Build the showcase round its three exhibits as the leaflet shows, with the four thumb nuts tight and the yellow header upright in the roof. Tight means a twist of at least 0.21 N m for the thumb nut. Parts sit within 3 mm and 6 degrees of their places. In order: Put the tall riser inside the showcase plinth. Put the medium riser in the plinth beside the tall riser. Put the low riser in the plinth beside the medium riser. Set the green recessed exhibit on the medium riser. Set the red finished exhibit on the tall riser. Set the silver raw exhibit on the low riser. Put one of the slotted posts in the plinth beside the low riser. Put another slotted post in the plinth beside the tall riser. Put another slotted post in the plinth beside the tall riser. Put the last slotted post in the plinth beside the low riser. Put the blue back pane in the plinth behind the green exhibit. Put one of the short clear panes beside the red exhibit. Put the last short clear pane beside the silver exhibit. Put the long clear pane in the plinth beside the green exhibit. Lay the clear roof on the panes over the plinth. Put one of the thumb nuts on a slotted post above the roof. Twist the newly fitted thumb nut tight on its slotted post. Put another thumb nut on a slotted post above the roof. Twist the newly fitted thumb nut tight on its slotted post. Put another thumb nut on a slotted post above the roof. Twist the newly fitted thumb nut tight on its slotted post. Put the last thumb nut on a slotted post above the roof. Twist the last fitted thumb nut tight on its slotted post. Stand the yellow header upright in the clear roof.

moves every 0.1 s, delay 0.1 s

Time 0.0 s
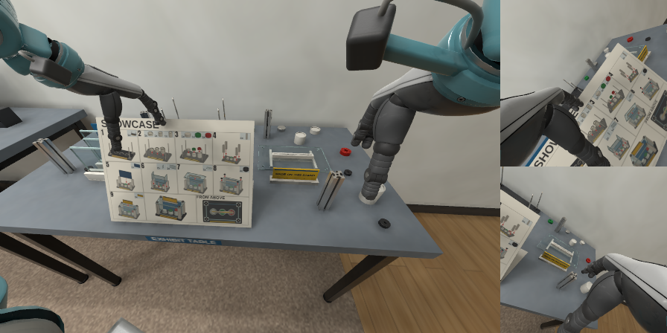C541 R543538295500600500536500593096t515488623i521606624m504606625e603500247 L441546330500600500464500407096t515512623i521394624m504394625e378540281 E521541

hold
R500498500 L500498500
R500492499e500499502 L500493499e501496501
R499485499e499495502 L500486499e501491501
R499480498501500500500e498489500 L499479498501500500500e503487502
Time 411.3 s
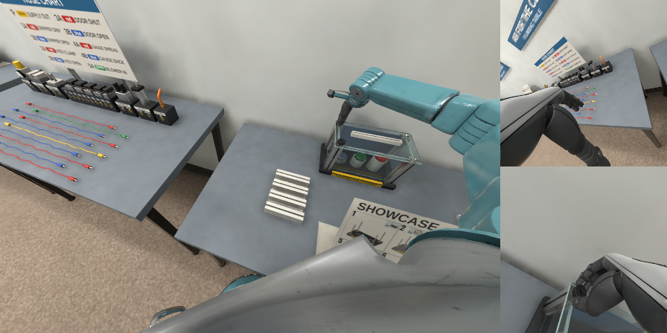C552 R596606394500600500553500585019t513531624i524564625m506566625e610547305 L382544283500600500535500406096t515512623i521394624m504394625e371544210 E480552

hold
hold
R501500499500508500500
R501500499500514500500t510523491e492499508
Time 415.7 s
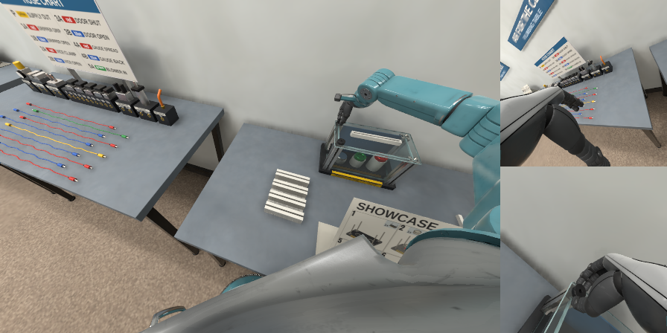C552 R597607394500600500533500594020t515530623i524566625m506565624e613546302 L382544283500600500534500406096t515512623i521394624m504394625e371544210 E480552

R500500501500513500500
R500500501500518500500
R500500501500520500500e490499510
R500500500500521500500
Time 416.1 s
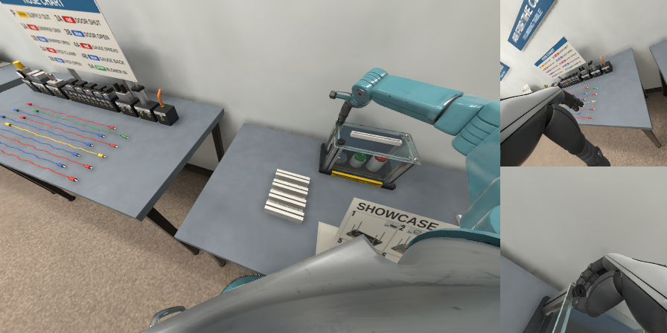C552 R597607394500600500550500587020t513530624i523565624m506565625e611547304 L382544283500600500535500406096t515512623i521394624m504394625e371544210 E480552

R500500500500521500500t507526490i499489497m499487495
R501500500499517500500t509528489i498489496m499486494
R501500499499509499500t511530488i498488496m499485493
Rt512529489m499485494
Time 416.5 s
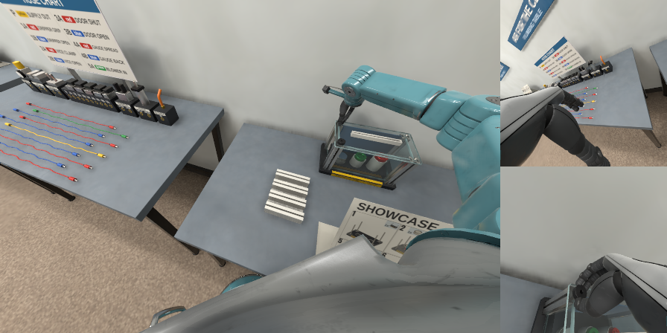C552 R596606394500600500570500571018t509531623i524563624m506566625e606547308 L382544283500600500535500406096t515512623i521394624m504394625e371544210 E480552

R501500499500501500500t513527489i497490497
Rt513526490m499486494
Rt513524491i497491497m499487495
Rt513523492
Rt513522492i498491497m500488495
Ri498492497m500488495
Rt513521492
R501500499500504500500
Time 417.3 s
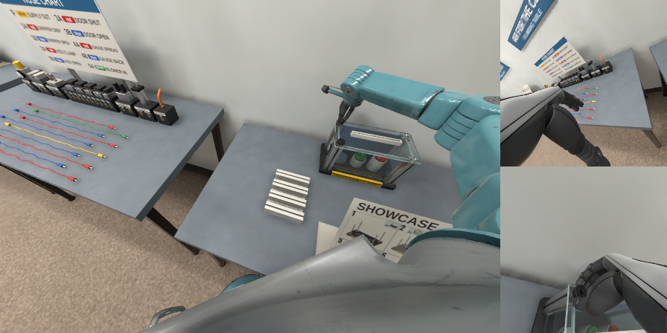C552 R596606394500600500571500571019t512531623i524564624m507566625e606547309 L382544283500600500534500406096t515512623i521394624m504394625e371544210 E480552

R501500499500508500500t512522492
Rt511523491i498490497m499487494
Rt512524491m499486494
Rt512525490
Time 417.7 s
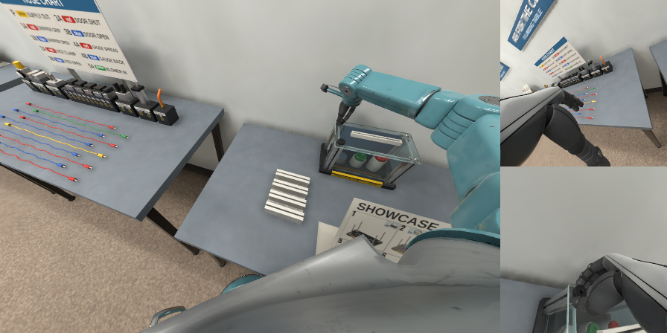C552 R596606394500600500575500566019t513531624i524564624m507566625e605547309 L382544283500600500535500406096t515512623i521394624m504394625e371544210 E480552

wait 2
Rt507513496i498495498m499492497
Rt500499500i500499500m500499500
Ri500501500m500501500
Rt500499500i500502500m500502500
Rt501499500i500502500m500502500
R500500500500501500500t501498500i500502500m500503500
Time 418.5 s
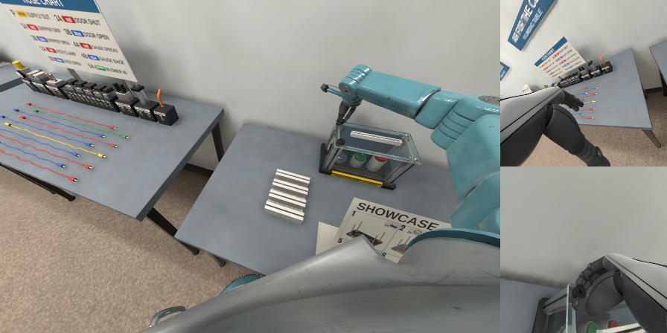C552 R596606394500600500575500566023t512529624i525566625m507568625e605547309 L382544283500600500535500406096t515512623i521394624m504394625e371544210 E480552

Rt502489500i500509500m500508500
Rt502488500i499512500
R500500500t501491500i499508500
Rt501497500i499502500
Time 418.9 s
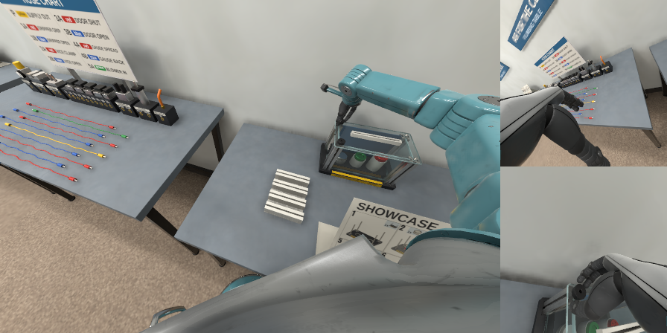C552 R596606394500600500576500565039t514520624i525574625m507575625e604547310 L382544283500600500535500406096t515512623i521394624m504394625e371544210 E480552

hold
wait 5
R500494500
R500482500
R500474500
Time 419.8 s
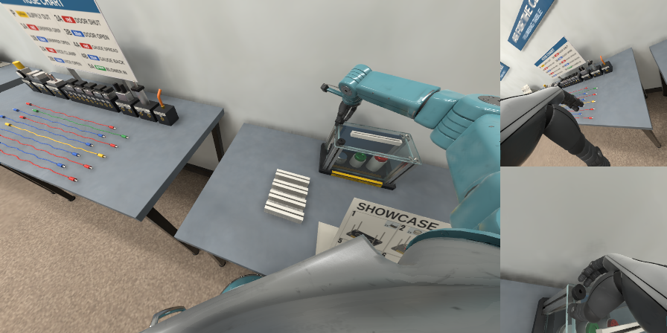C552 R597605394500600500576500565044t515517624i524576625m507576625e605546309 L382544283500600500535500406096t515512623i521394624m504394625e371544210 E480552

R500473500
R500481500
R500491500
R500498500
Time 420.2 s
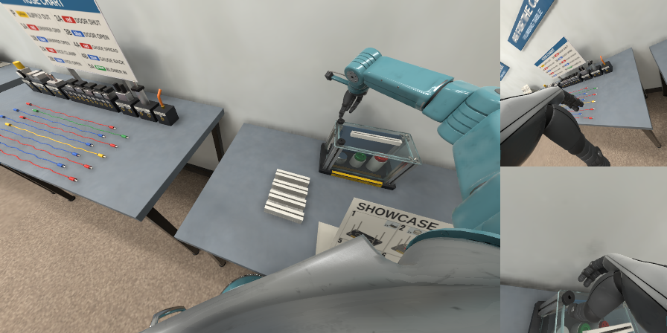C552 R597595394500600501576500565044t515517624i524576625m507576625e606544309 L382544283500600500535500406096t515512623i521394624m504394625e371544210 E480552

hold
hold
hold
B497497496
B491492489
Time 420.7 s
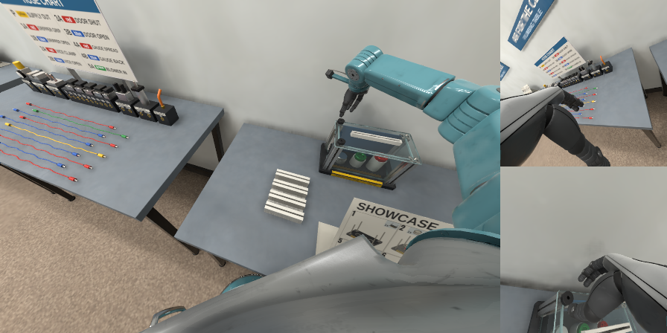C552 R597595394500600500576500565044t515517624i524576625m507576625e606544309 L382544283500600500535500406096t515512623i521394624m504394625e371544210 E480552

B483486482
B476480475
B471475468
B465471462
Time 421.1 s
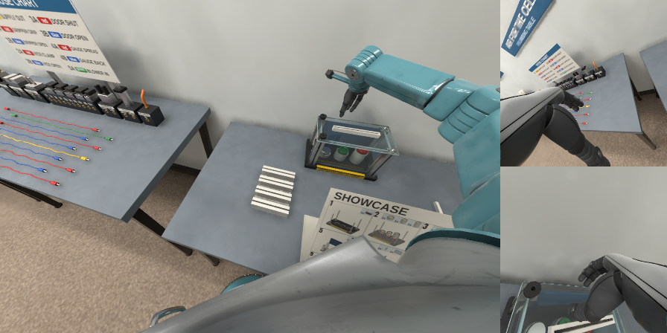C552 R597595394500600500576500565044t515517624i524576625m507576625e603544311 L382544283500600500534500406096t515512623i521394624m504394625e369544210 E480552

B460467457
B456463452
B452461448
B449459445
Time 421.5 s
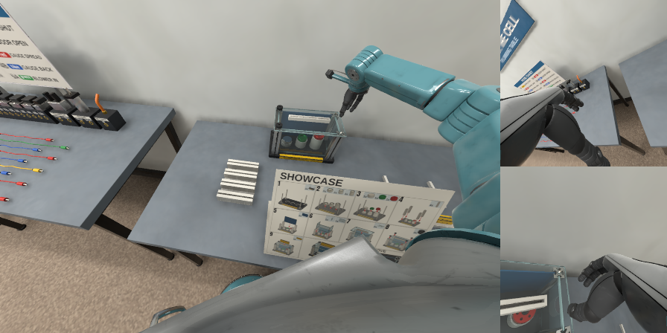C552 R597595394500600500576500565044t515517624i524576625m507576625e601544313 L382544283500600500534500406096t515512623i521394624m504394625e368544209 E480552

B447458443
B446457442
B446457442
B447457443
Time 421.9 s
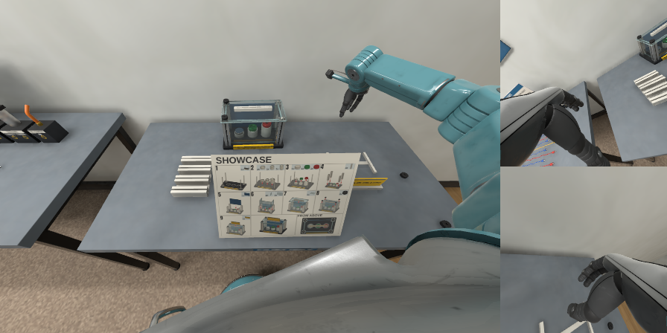C552 R597595394500600500576500565044t515517624i524576625m507576625e600544313 L382544283500600500534500406096t515512623i521394624m504394625e367544209 E480552

B449459445
B452461448
B455464452
B460467456
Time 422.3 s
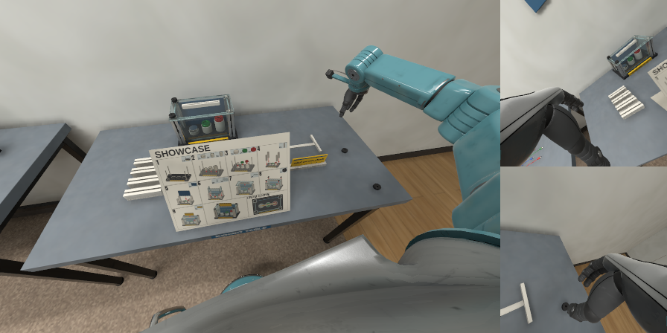C552 R597595394500600500576500565044t515517624i524576625m507576625e601544312 L382544283500600500535500406096t515512623i521394624m504394625e368544209 E480552

B465471461
B471475468
B477480475
B483486481
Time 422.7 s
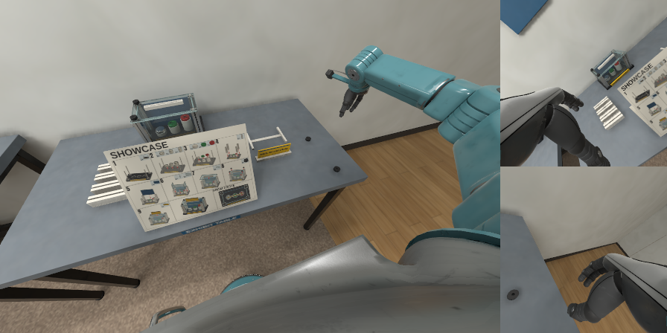C552 R596595394499600501576500565044t515517624i524576625m507576625e603544311 L382544283500600500535500406096t515512623i521394624m504394625e369544210 E480552

B490491488
hold
hold
hold
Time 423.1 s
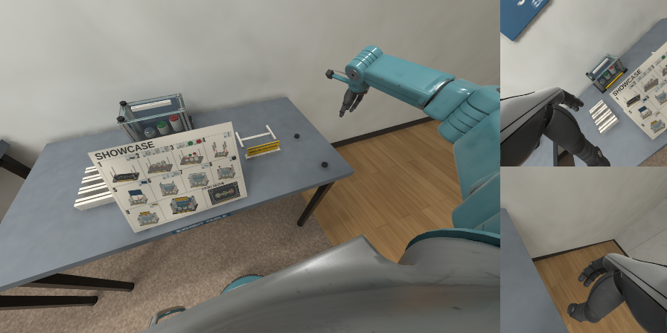C552 R596595394500600500576500565044t515517624i524576625m507576625e605544309 L382544283500600500535500406096t515512623i521394624m504394625e370544210 E480552

hold
hold
hold
hold
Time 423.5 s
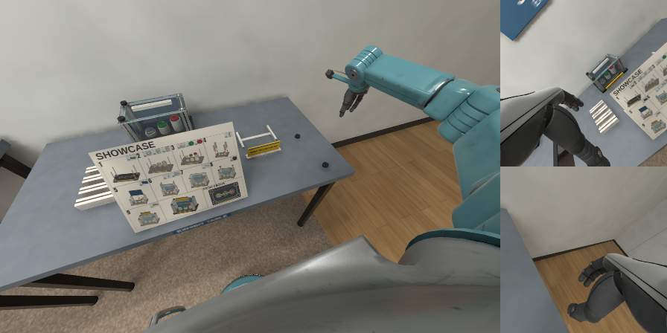C552 R597595394500600500576500565044t515517624i524576625m507576625e605544309 L382544283500600500535500406096t515512623i521394624m504394625e371544210 E480552

hold
hold
R498509493500499500500
R495519486500498500500
R493529479500496500500
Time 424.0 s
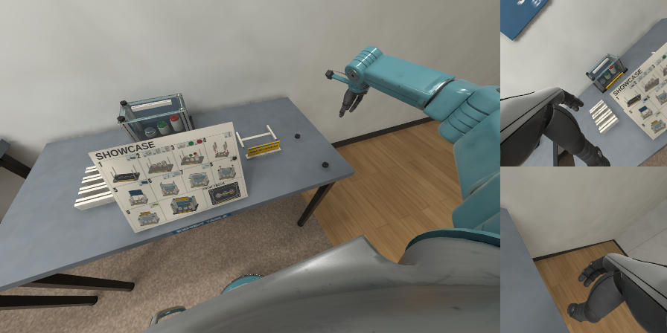C552 R596596393500600500576500565044t515517624i524576625m507576625e606544309 L382544283500600500535500406096t515512623i521394624m504394625e371544210 E480552

R492534476500495500500
R491539472500495500500
R490542470499495500500
R489542469499494500500
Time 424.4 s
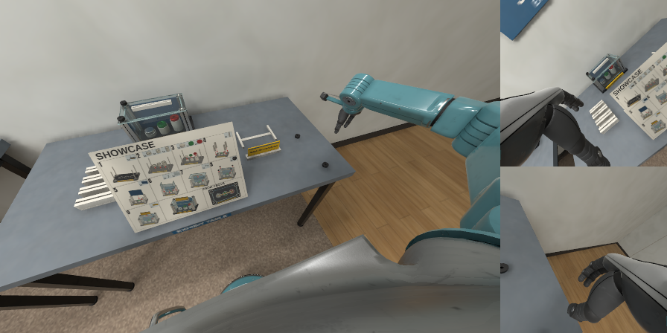C552 R593610383500600501571499570044t515517624i524576625m507576625e612548303 L382544283500600500535500406096t515512623i521394624m504394625e371544210 E480552

R489542470500494501500
R492541475500496501500
R494539481500497500500
R496532489e496508502
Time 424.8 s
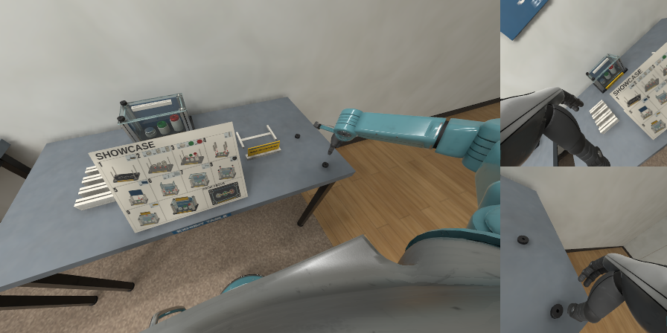C552 R589628371500600500566500575044t515517624i524576625m507576625e615552299 L382544283500600500535500406096t515512623i521394624m504394625e371544210 E480552

R498525495
R500513499
hold
hold
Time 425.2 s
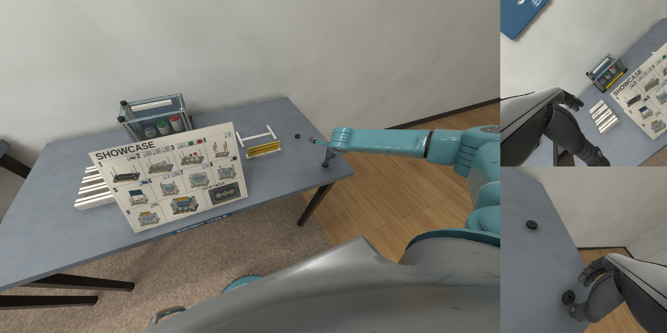C552 R588639368500600500565500576044t515517624i524576625m507576625e613555299 L382544283500600500534500406096t515512623i521394624m504394625e371544210 E480552

hold
hold
R500510501
R500520501
R499523500
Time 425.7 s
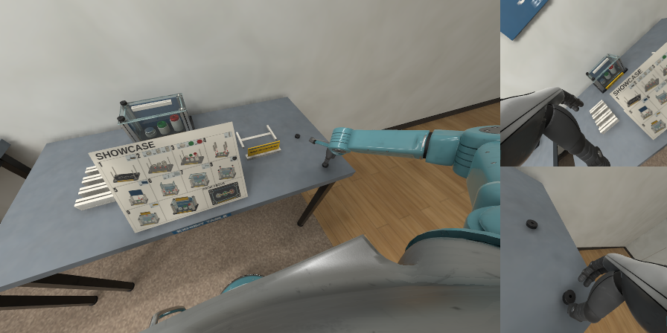C552 R588640368500600500565500576044t515517624i524576625m507576625e613556300 L382544283500600500535500406096t515512623i521394624m504394625e371544210 E480552

R499518500
R500510500
R500504500
hold
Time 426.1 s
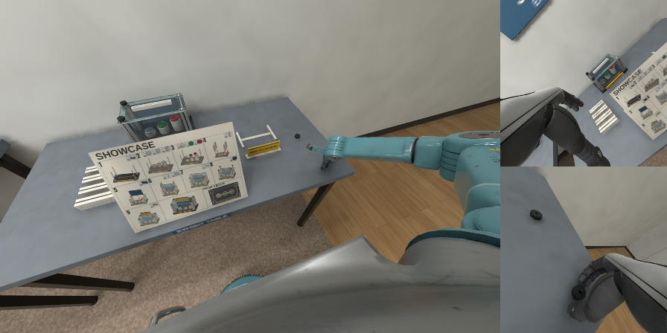C552 R588647368500600500565500576044t515517624i524576625m507576625e610559301 L382544283500600500535500406096t515512623i521394624m504394625e371544210 E480552

hold
hold
Rt500505500i500496500m500495500
hold
Rm500495500
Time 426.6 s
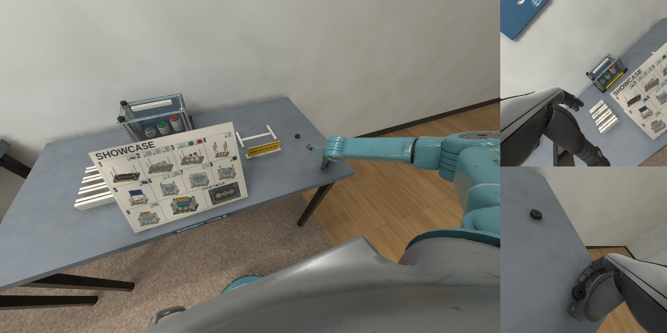C552 R588648368500600500565500576040t515520624i524574625m507574625e610559301 L382544283500600500535500406096t515512623i521394624m504394625e371544210 E480552

Rt500503500i500496500m500495500
Rt500503500m500495500
Ri500497500m500495500
Rt500503500i500497500m500495500
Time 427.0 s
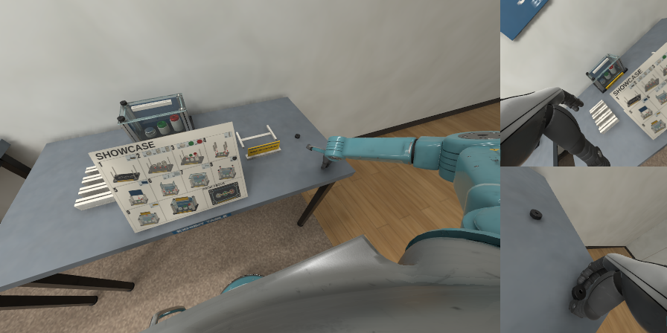C552 R588647368500600500565500576030t515524624i524570625m507568625e610559301 L382544283500600500535500406096t515512623i521394624m504394625e371544210 E480552

Rt500503500i500497500m500495500
Rt500503500i500497500m500495500
Rt500503500i500497500m500498500
Rt500498501i500497501m500501500
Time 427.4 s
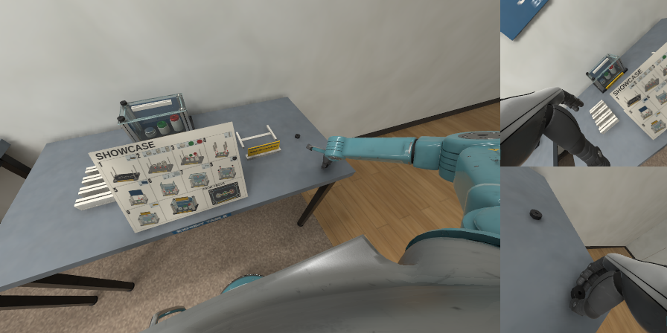C552 R588647368500600500565500576024t516526624i524566625m507563626e610559301 L382544283500600500535500406096t515512623i521394624m504394625e371544210 E480552

Rt500498500i500497500
Ri500496500
Ri500495500
hold
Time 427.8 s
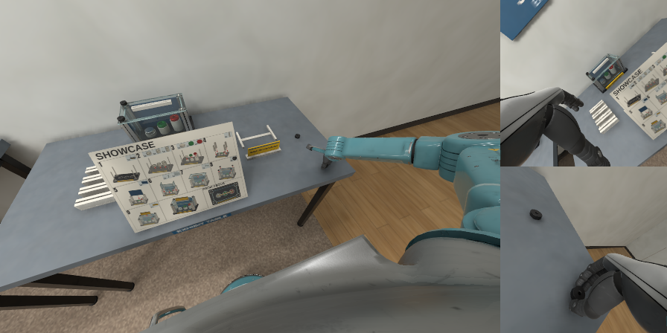C552 R588647368500600500565500576025t515524624i524563625m507564626e610559301 L382544283500600500535500406096t515512623i521394624m504394625e371544210 E480552

Rt500505499i499499499m500498499
Rt501513498i499498499m499495498
Rt501514497i499497498m499494498
Rt501513497i499494498m500494498
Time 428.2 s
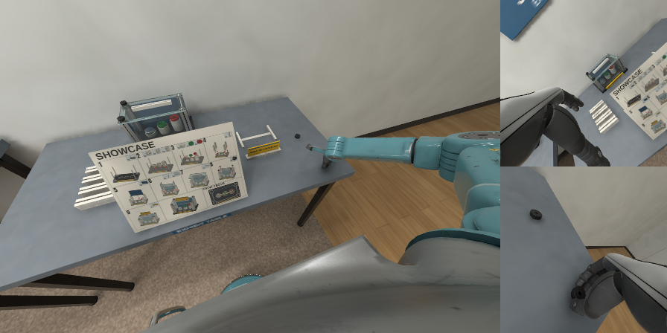C552 R588647368500600500565500576021t515527624i524563625m506563625e610559301 L382544283500600500535500406096t515512623i521394624m504394625e371544210 E480552

Rt501514496i499492497m500493497
Rt501516496i499490497m500492497
hold
Ri498491497
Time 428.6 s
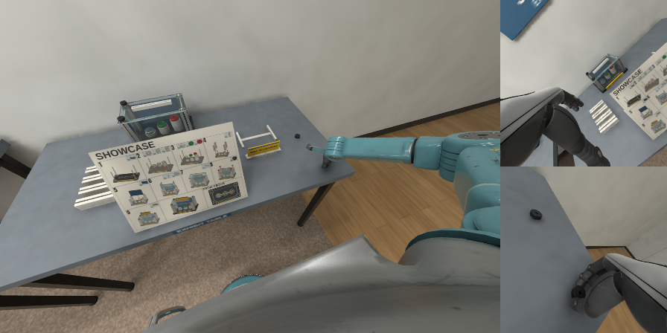C552 R588647368500600500565500576020t515527624i524562625m506562625e610559301 L382544283500600500535500406096t515512623i521394624m504394625e371544210 E480552

R500498500
R499488500
R497477501
R491469502500498500500
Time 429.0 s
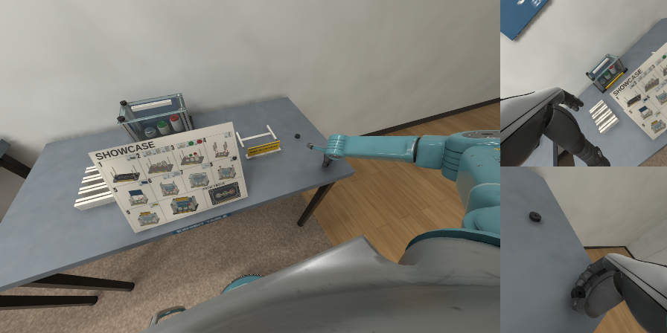C552 R588644368500600501565499576020t515527624i524562625m506562625e611559301 L382544283500600500535500406096t515512623i521394624m504394625e371544210 E480552

R486469503499496500500
R488479504499490500500
R493490502500484500500
R495495501500481500500
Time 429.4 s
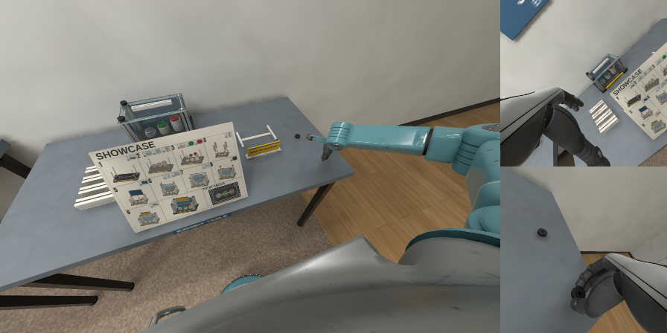C552 R583634369500600500557500582020t515527624i524562625m506562625e613554300 L382544283500600500535500406096t515512623i521394624m504394625e371544210 E480552

R493494501500481500500
R489491503500481501500
R486489504500481501500
R486488504500481500500
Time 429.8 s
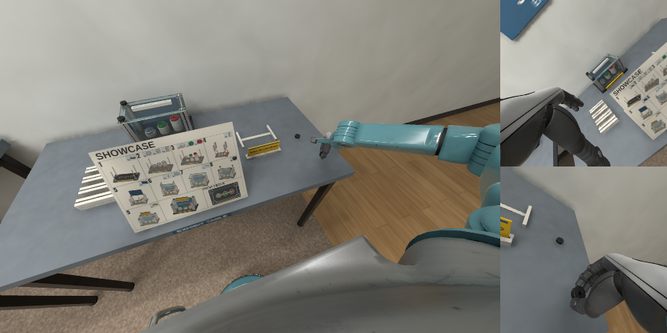C552 R579631370500600500532500595020t515527624i524562625m506562625e616552297 L382544283500600500535500406096t515512623i521394624m504394625e371544210 E480552

R486487504500481500500e503491499
R485487504500480500500
R486488503500481500500
R486488503500481500500
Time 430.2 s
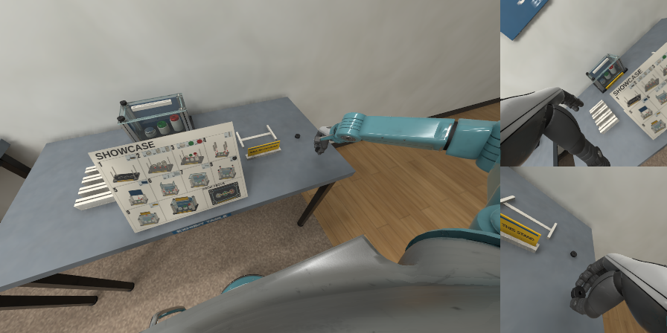C552 R573625372500600500504500600020t515527624i524562625m506562625e617549297 L382544283500600500535500406096t515512623i521394624m504394625e371544210 E480552

R486487504500481501500
R485488504500481501500
R485488504500481500500
R485488504500481500500
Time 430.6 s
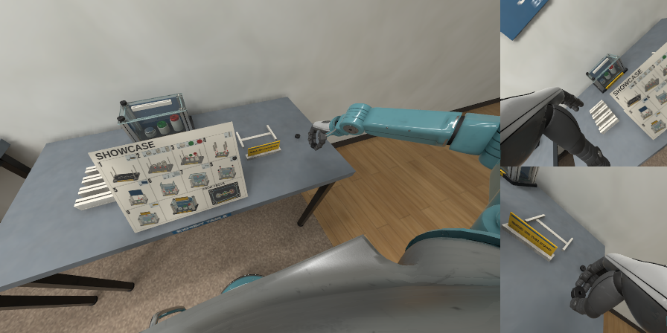C552 R567620373500600500477500597020t515527624i524562625m506562625e617547297 L382544283500600500535500406096t515512623i521394624m504394625e371544210 E480552

R485487503500480500500
R486488503500480500500
R486488504500481500500
R486488504500481500500
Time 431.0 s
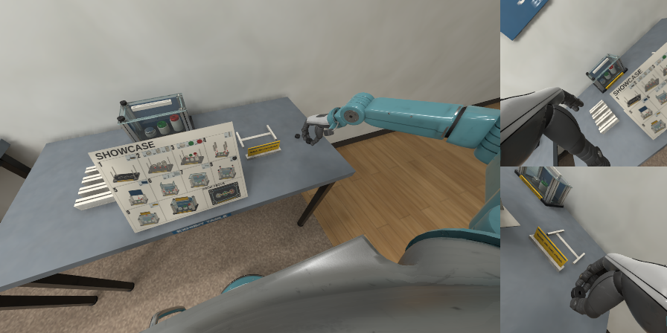C552 R560615375500600500447500585020t515527624i524562625m506562625e616546299 L382544283500600500535500406096t515512623i521394624m504394625e371544210 E480552

R485487504500481500500
R485487504500481500500
R486488503500480500500t500516495
R486488504500480500500t500519494i499491497m500492497
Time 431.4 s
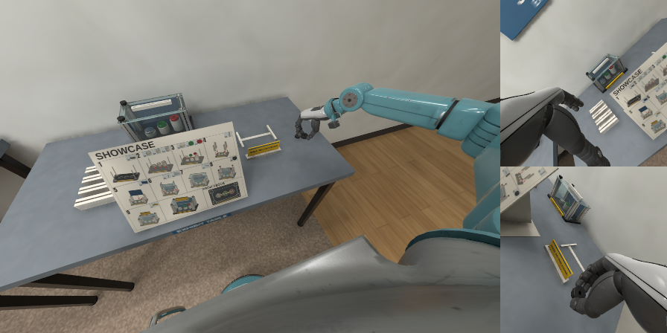C552 R555610376500600500429500570020t515527624i524562625m506562625e613546302 L382544283500600500535500406096t515512623i521394624m504394625e371544210 E480552

R485488504500481500500t500518495e487499512
R485487504500481500500t502520494m499491496e485498514
R486487503500481500500t502518494
R486488503500481500500t502517495m499492497
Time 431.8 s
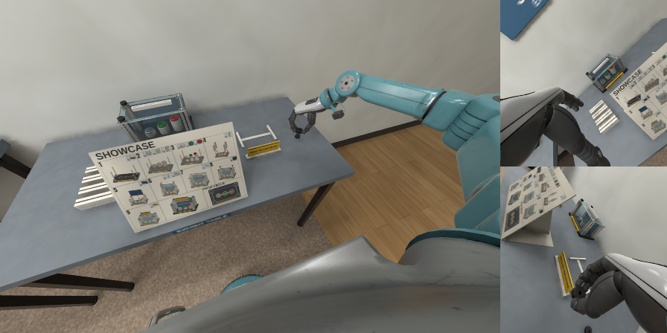C552 R548604378499600500410500544019t514527624i524561625m506562625e606546309 L382544283500600500535500406096t515512623i521394624m504394625e371544210 E480552

R486488504500481500500
R485488504500480500500t502520494m500491496
R485488504500480499500t502522493i498489496m500489495
R486488504500481499500t503523492
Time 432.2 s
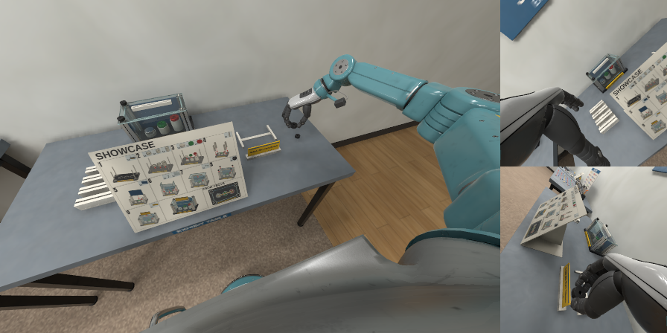C552 R543600379499600500402499520019t514528624i524561625m506562625e599547313 L382544283500600500535500406096t515512623i521394624m504394625e371544210 E480552

R486487504500482500500
R486489503500482500500
R487490503500484500500t502520494i498490497m500490496
R490492503500487499500t501515496i498492498m500493497
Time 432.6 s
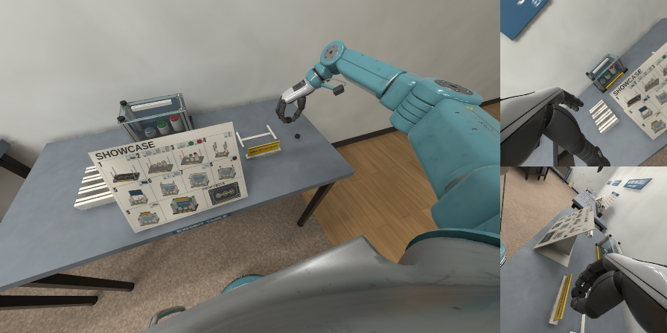C552 R537595381499600500400499494019t515528624i524561625m506562625e588546319 L382544283500600500535500406096t515512623i521394624m504394625e371544210 E480552

R493493502500491499500
R497497501500495500500
R499499500
R500500500
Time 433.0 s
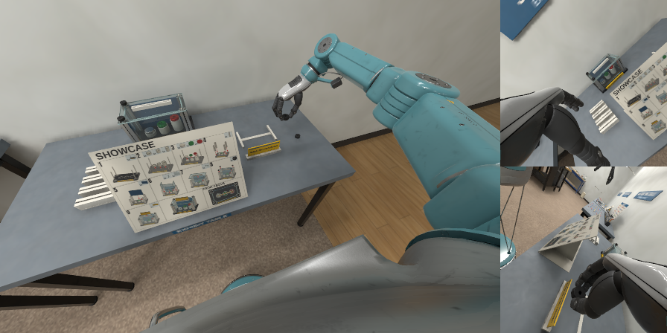C552 R534592381499600500402499482020t515527624i524562625m507562625e580544323 L382544283500600500534500406096t515512623i521394624m504394625e371544210 E480552

hold
hold
B503500504
B510500514
B521499528
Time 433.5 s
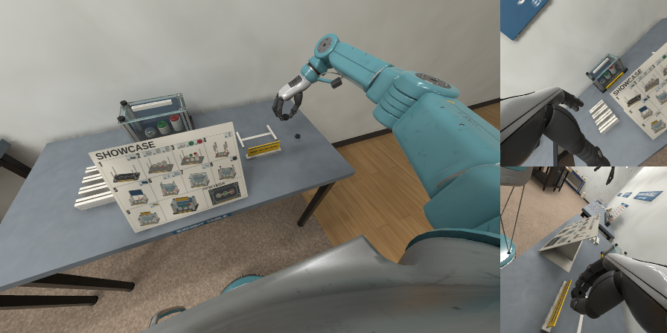C552 R534592381499600500402500482020t515527624i524562625m507562625e579544323 L382544283500600500535500406096t515512623i521394624m504394625e370544211 E480552

B532499542
B541499554
B547500563
B551500570
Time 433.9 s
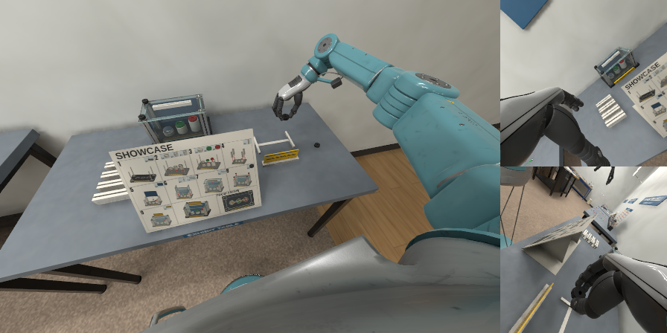C552 R534592381499600500402499483020t515527624i524562625m507562625e575544327 L382544283500600500535500406096t515512623i521394624m504394625e370544209 E480552

B553500572
B553500571
B550500567
B544500560
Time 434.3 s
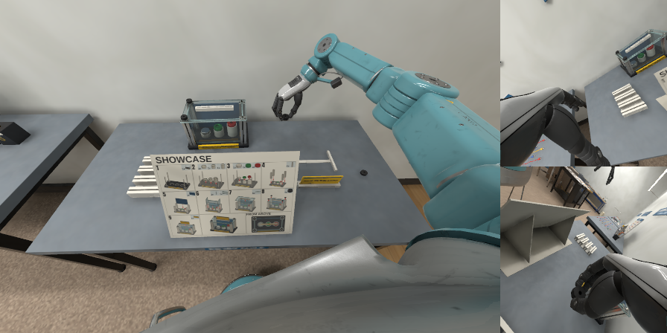C552 R534592381500600500402500482020t515527624i524562625m507562625e579544322 L382544283500600500535500406096t515512623i521394624m504394625e371544210 E480552

B536499549
B527499537
Rt502516496 B516500523
B506500509
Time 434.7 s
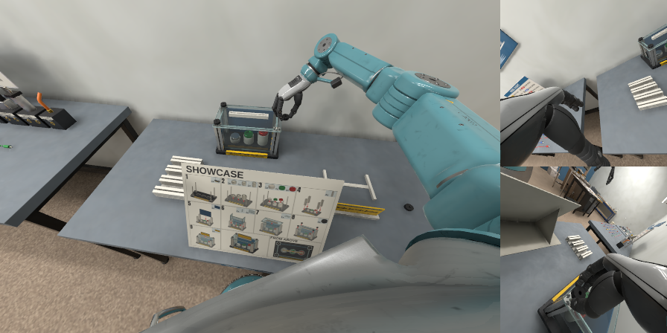C552 R534592381500600500402500482020t515527624i524562625m507562625e579544323 L382544283500600500534500406096t515512623i521394624m504394625e371544210 E480552

hold
hold
hold
hold
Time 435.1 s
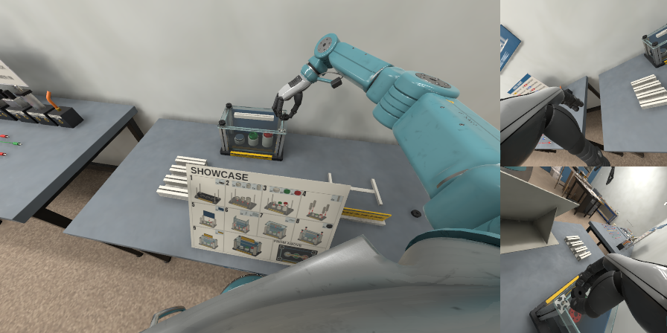C552 R534592381500600500402500483020t515527624i524562625m507562625e579544323 L382544283500600500535500406096t515512623i521394624m504394625e370544211 E480552

hold
hold
hold
hold
